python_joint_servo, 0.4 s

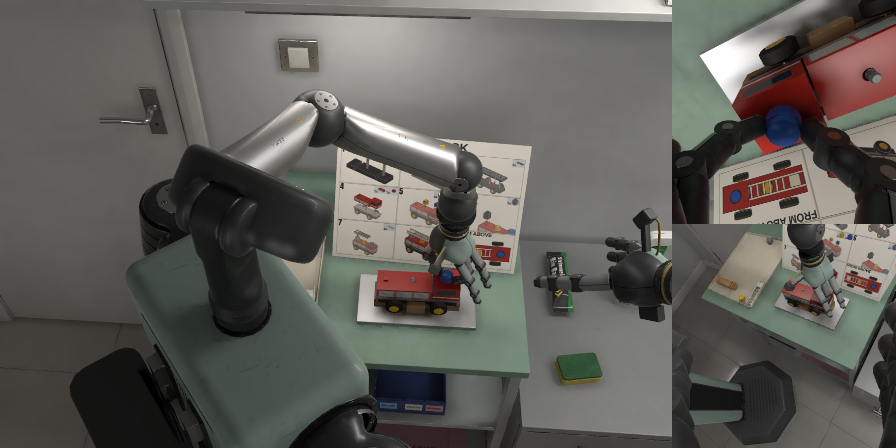R joints 90 49 -68 93 -74 40 159, 549 -109 511, -9 78 -61, 97 -8 -24, 126, tips 0 -75 145, 23 74 147, 0 74 147, -23 74 147. L joints 80 28 -107 73 -67 -3 68, 588 205 116, 0 1 -100, -38 93 1, 21, tips 0 20 145, 23 -83 143, 0 -19 146, -23 -83 143. Torso joints 908. Base. Camera -109 -486 1443, 34 54 -77, 83 -56 -3
right.servo_j([1.563, 0.863, -1.181, 1.625, -1.286, 0.691, 2.776])
right.gripper.move(0.126)
right.move_thumb(0.000, -0.075, 0.145)
right.move_index(0.023, 0.074, 0.147)
right.move_middle(0.000, 0.074, 0.147)
right.move_ring(-0.023, 0.074, 0.147)
left.servo_j([1.402, 0.487, -1.865, 1.272, -1.172, -0.047, 1.185])
left.gripper.move(0.021)
left.move_thumb(0.000, 0.020, 0.145)
left.move_index(0.023, -0.083, 0.143)
left.move_middle(0.000, -0.019, 0.146)
left.move_ring(-0.023, -0.083, 0.143)
torso.move(0.908)
base.move(0.000, 0.000, 0.000)

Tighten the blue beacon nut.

right.servo_j([1.562, 0.864, -1.180, 1.627, -1.285, 0.690, 2.778])
left.servo_j([1.497, 0.462, -2.049, 1.311, -1.063, 0.052, 0.357])
left.gripper.move(0.006)
left.move_thumb(0.000, 0.008, 0.140)
left.move_index(0.023, -0.080, 0.145)
left.move_middle(0.000, 0.000, 0.139)
left.move_ring(-0.023, -0.079, 0.145)
